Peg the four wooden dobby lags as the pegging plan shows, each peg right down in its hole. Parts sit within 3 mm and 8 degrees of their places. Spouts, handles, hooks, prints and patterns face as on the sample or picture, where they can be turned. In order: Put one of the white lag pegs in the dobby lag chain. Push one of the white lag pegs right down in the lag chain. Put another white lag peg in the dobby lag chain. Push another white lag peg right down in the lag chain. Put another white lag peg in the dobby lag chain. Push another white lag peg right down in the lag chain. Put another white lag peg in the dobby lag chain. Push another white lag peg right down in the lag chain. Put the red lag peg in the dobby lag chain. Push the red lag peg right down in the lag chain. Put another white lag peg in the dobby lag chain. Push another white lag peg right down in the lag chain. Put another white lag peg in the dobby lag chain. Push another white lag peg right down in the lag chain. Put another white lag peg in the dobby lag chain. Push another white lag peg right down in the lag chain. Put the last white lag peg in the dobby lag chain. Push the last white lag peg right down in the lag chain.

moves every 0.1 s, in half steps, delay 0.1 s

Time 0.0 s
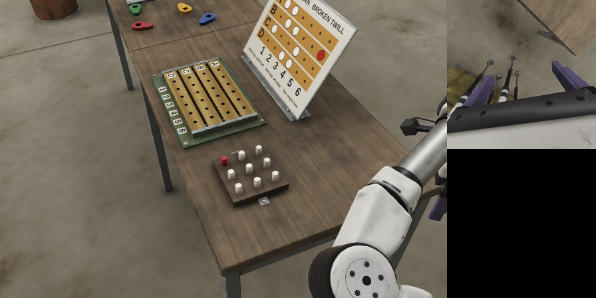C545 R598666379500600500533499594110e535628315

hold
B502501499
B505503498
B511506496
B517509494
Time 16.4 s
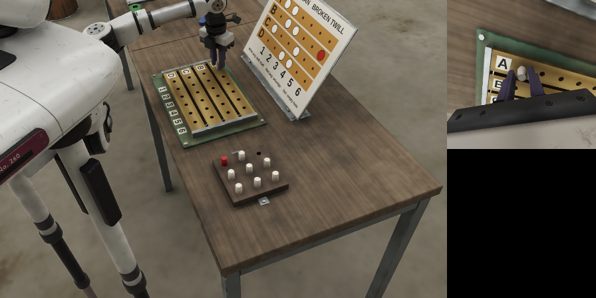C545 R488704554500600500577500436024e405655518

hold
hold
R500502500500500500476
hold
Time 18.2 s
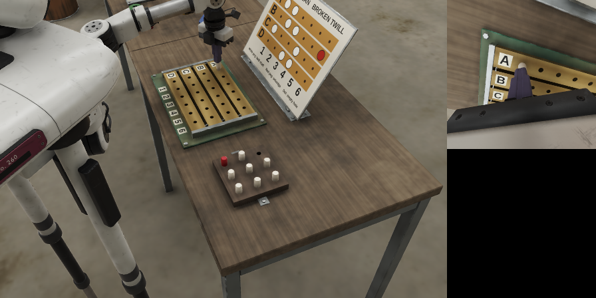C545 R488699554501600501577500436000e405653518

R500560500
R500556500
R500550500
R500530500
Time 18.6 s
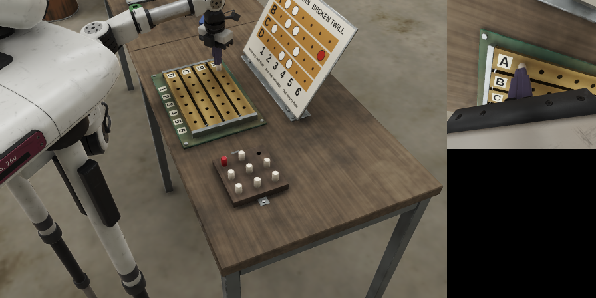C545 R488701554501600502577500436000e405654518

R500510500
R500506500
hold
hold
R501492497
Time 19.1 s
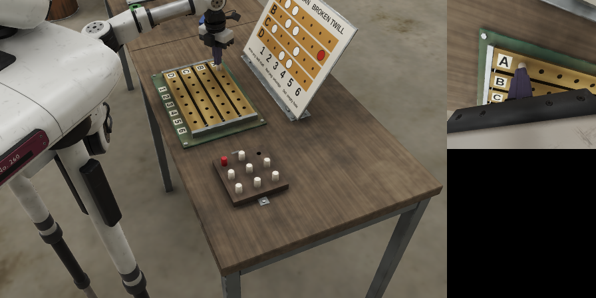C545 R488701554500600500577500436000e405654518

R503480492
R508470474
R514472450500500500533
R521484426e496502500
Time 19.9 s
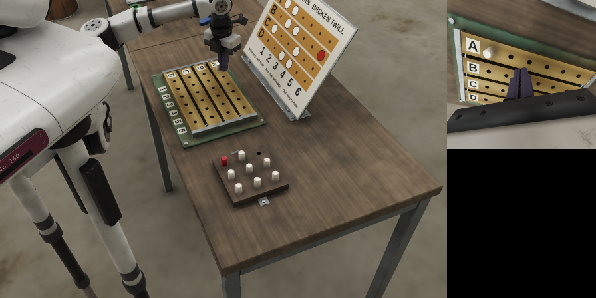C545 R494696533500600501577501436009e405652518

R530500401
R530500401
R530500401
R528500402
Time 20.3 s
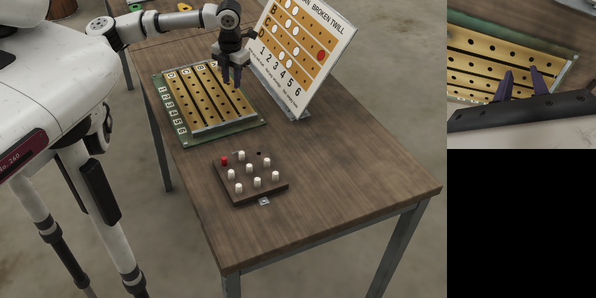C545 R500696512500600501577501436033e410650518

R530500403
R530500403
R530500401
R530500401
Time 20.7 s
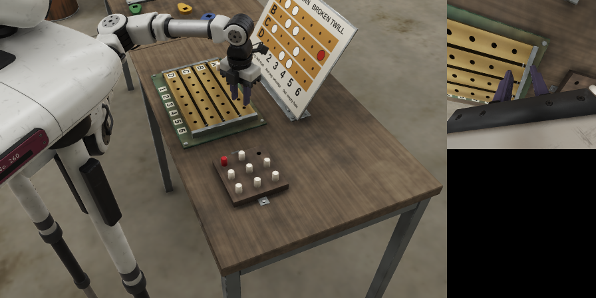C545 R505695493500600500577500436033e420649517

R530500401
R530500401
R530500401
R529500403
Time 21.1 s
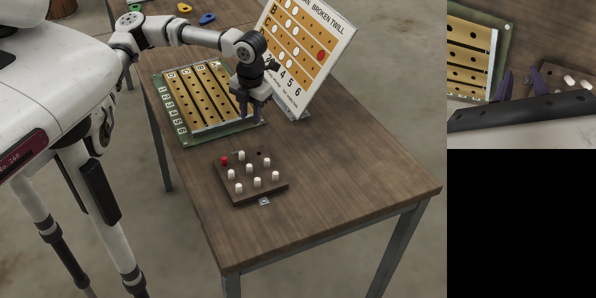C545 R512695469500600500577500436033e434646515

R529502403
R528512408
R524524419
R517538442
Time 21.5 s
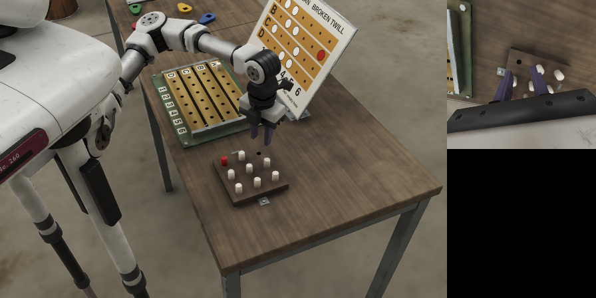C545 R518696448500600500577500436033e450645508

R511548466
R504546485
R500538496
R500522500
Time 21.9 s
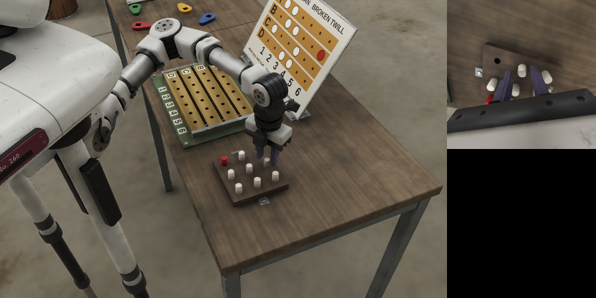C545 R520705440500600500577500436033e457648505

hold
R500500500
hold
R500500500500500500467
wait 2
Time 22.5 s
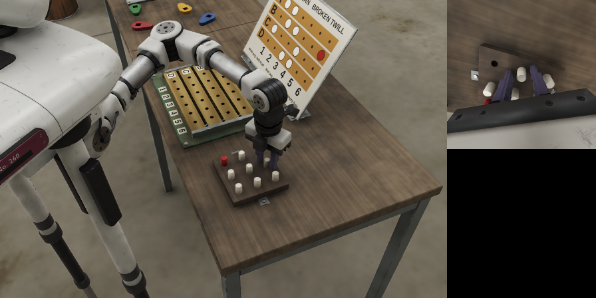C545 R520708440500600500577500436033e457649505

hold
hold
hold
R500498500
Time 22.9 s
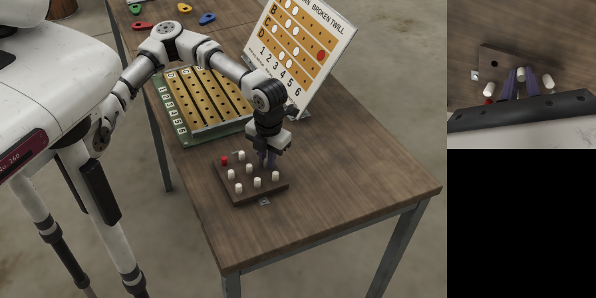C545 R521708440500600500577500436016e457649505

R500486500
R500470500
R499456503
R497446508
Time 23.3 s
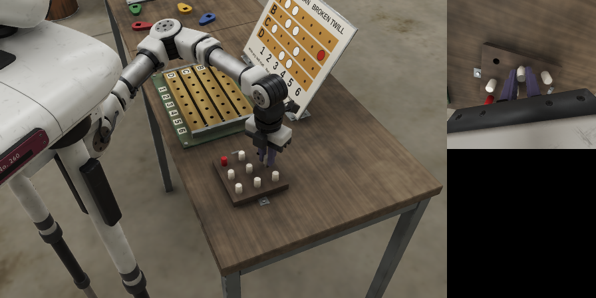C545 R520704440500600500577500436016e457648505

R492446526
R488452545
R482468572
R475482590
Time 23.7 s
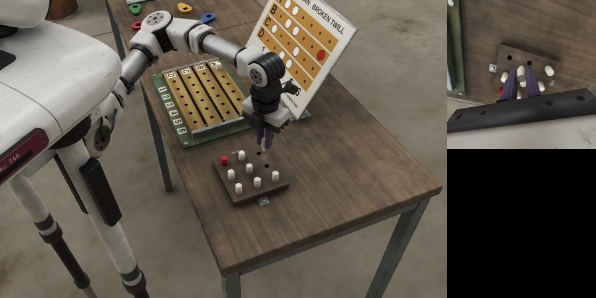C545 R519693447500600500577500436016e452643507

R470492599
R469498602
R471502601
R471502601
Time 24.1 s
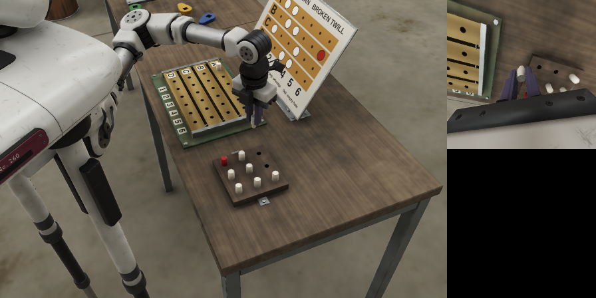C545 R513692468500600499577500436016e436644513

R470500599
R471500601
R471500601
R471502601
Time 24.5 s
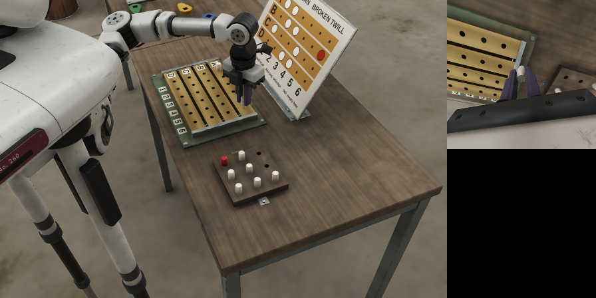C545 R507692490500600500577500436016e422647517

R471502601
R471500601
R471500601
R472502598
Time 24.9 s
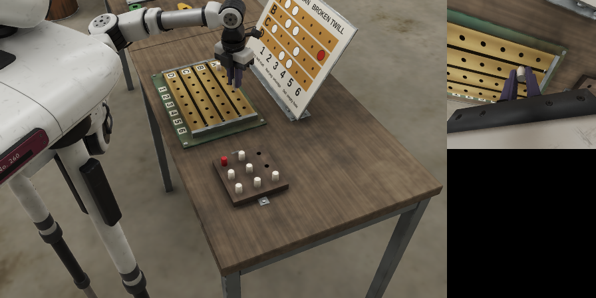C545 R501692512500600500577500436016e412649518

R472502598
R472504598
R473514591
R478524578
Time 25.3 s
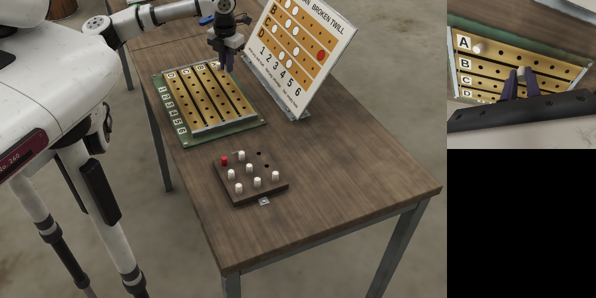C545 R495693533500600500577500436016e407650518

R485526555
R492524530
R495516513
hold
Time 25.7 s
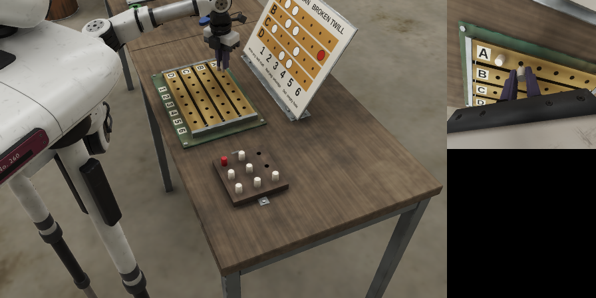C545 R492698543500600500577500436016e406652518

hold
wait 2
R502512499
R501524497e501518502
R501526497e501522502
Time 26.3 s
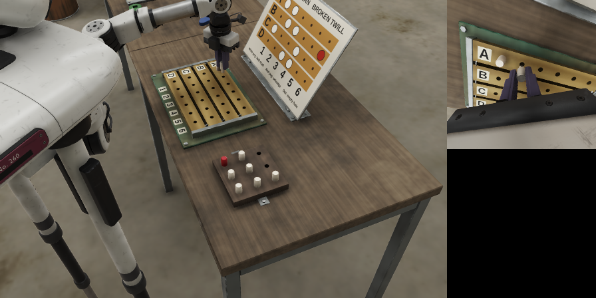C545 R492698543500600500577500436016e406653518

R500520500
R500518500
R500518500
R500520500
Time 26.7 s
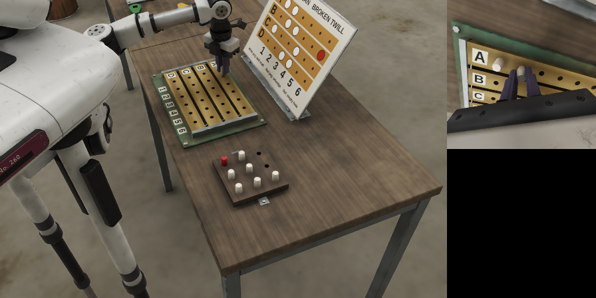C545 R492703543500600500577500436016e405656518

hold
hold
R500522500
R500530500
R500540500
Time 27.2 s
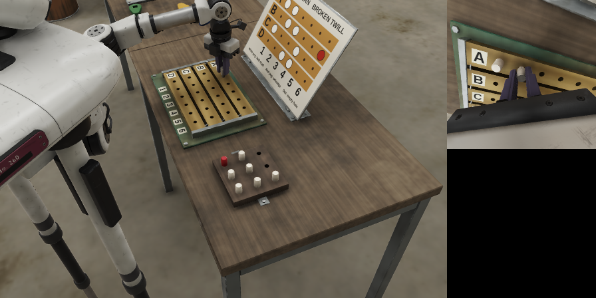C545 R492704543500600501577500436016e405657518

R500544500
R500524500
R500506500498500501510
R500502500498500501508
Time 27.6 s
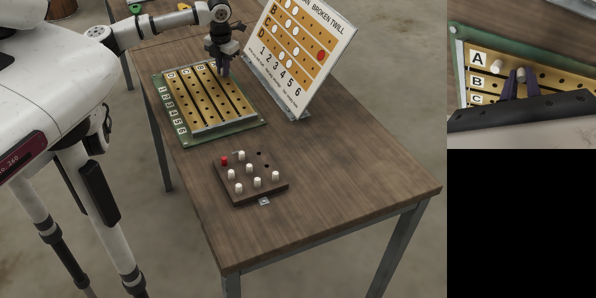C545 R493705543500600501577500436016e405657518

hold
hold
hold
hold
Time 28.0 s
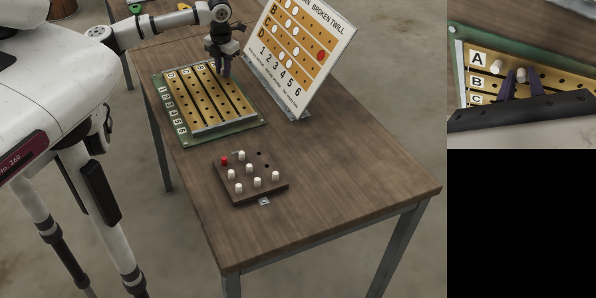C545 R493705543500600500577500436024e405657518

R500494500
R498470501
R498446501
R498458501
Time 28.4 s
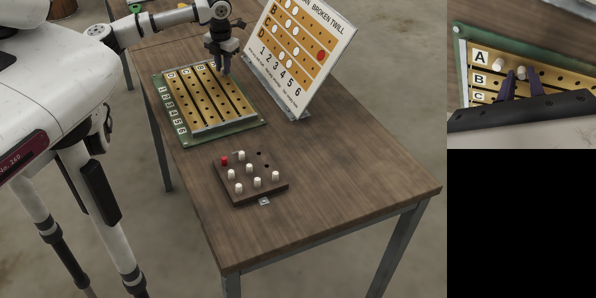C545 R492701543500600500577500436024e405656518

R500484500
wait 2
R500500500500500500476
hold
R500502500
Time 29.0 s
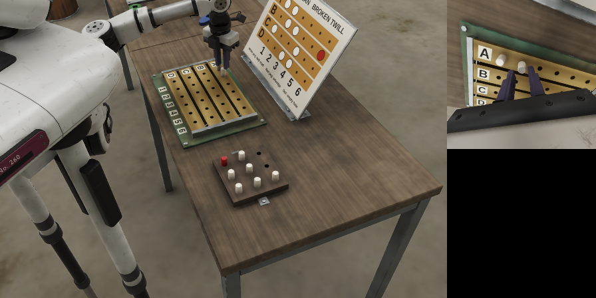C545 R492697543500600500577500436024e406653518

hold
hold
hold
R500506500
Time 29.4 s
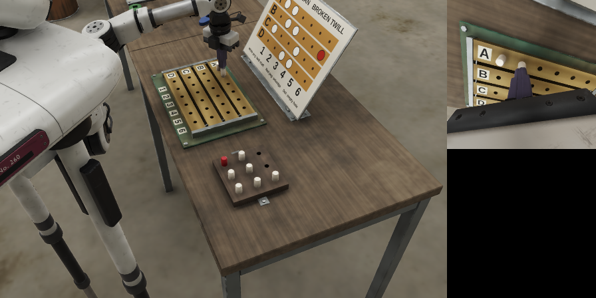C545 R492698543500600500577500436000e406653518

R500514500
R500522500
R500522500
R500530500
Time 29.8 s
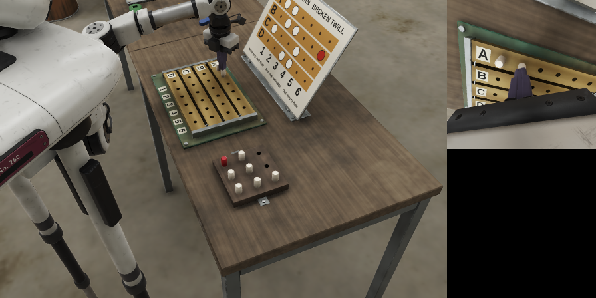C545 R492699543500600501577500436000e405654518

R500540500
R500548500
R500556500
R500556500
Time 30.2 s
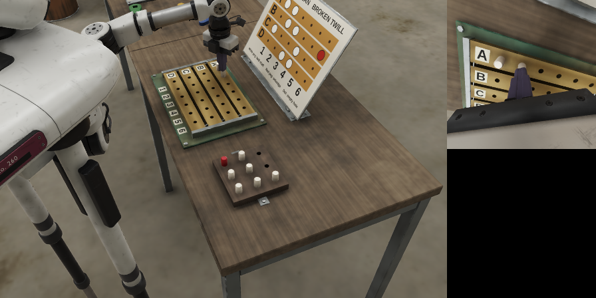C545 R492701543501600501577500436000e405655518

R500552500
R500542500
R500518500
R500506500
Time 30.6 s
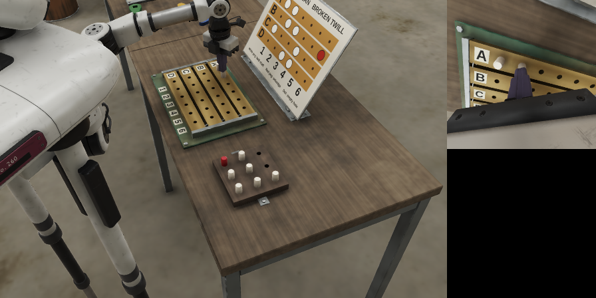C545 R492701543501600501577500436000e405655518

R500504500
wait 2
R502492499
R502480495
R508470474
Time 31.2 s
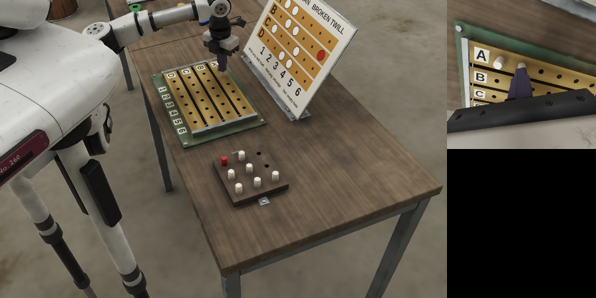C545 R492701543500600500577500436000e405655518

R514472450500500500533
R522484424
R528494408
R530498401
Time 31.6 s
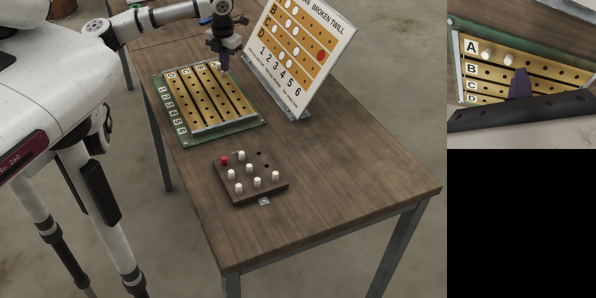C545 R494696536500600500577500436000e406652518

R529500399
R529500399
R531500400e538502500
R531500400
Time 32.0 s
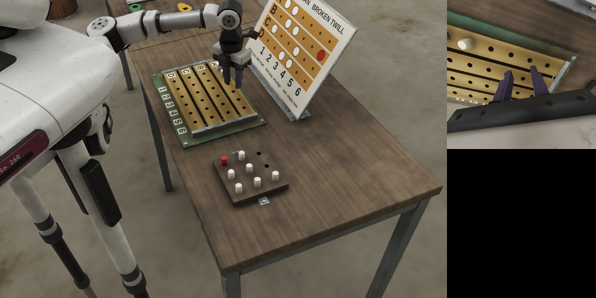C545 R501695512500600501577500436033e411651518

R530500401
R530500401
R529500399
R529500399
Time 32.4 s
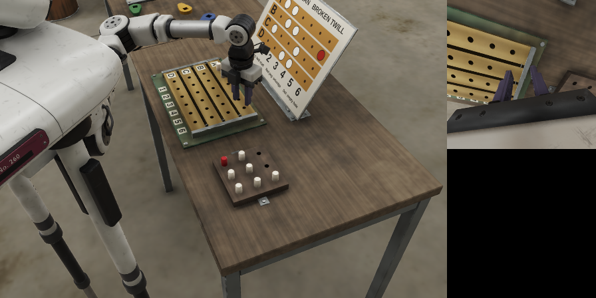C545 R507695490500600500577500436033e421650517

R530500401
R531500400
R531500400
R530500401
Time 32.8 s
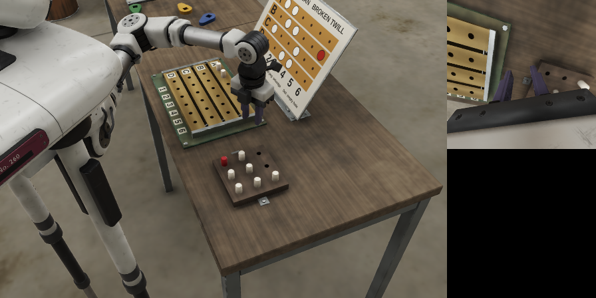C545 R513695471500600500577500436033e435647514

R530500401
R530500401
R530502401
R528512406
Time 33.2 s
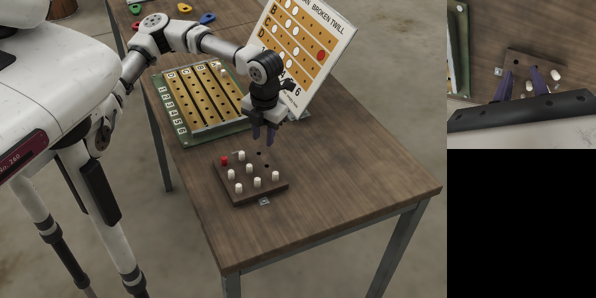C545 R519695447500600500577500436033e452645507

R524524419
R517538442
R510548465
R504546485
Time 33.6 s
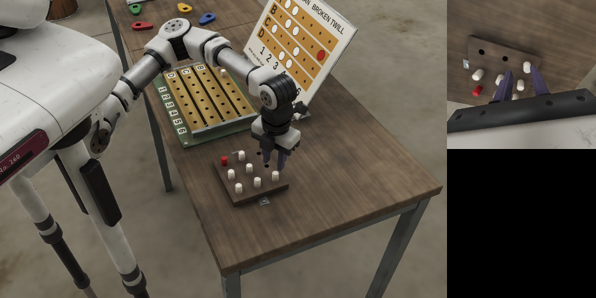C545 R524700430500600500577500436033e465646499

R503538497
R500522500
hold
hold
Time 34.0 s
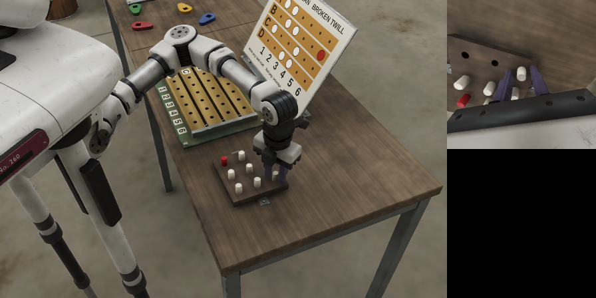C545 R525708428500600500577500436033e467649498

hold
R500500500500500500467
hold
hold
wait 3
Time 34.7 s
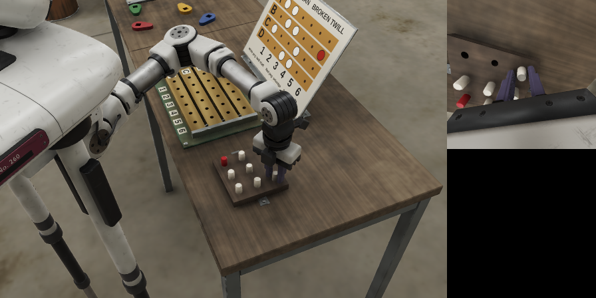C545 R525708428500600500577500436025e467649498

hold
hold
R500492500
R500478500
R501462502
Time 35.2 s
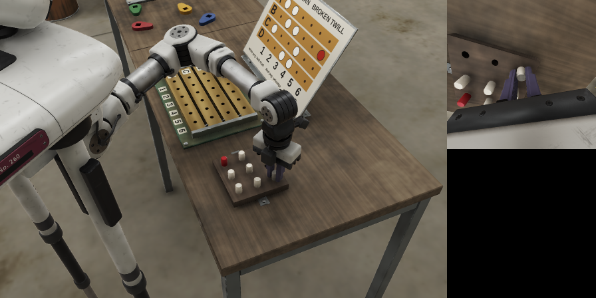C545 R525707427500600500577500436016e467649498

R498450505
R494446516
R487450534
R477460556e456492529
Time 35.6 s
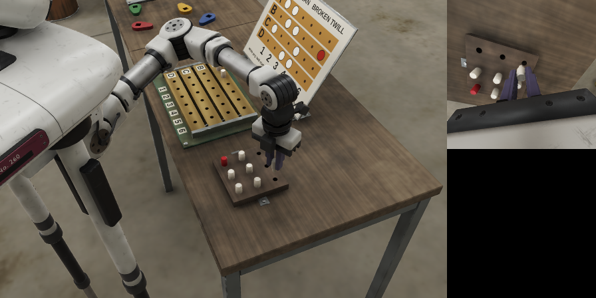C545 R524696430500600500577500436016e465644499

R467474577
R460488591
R458496596
R459500598
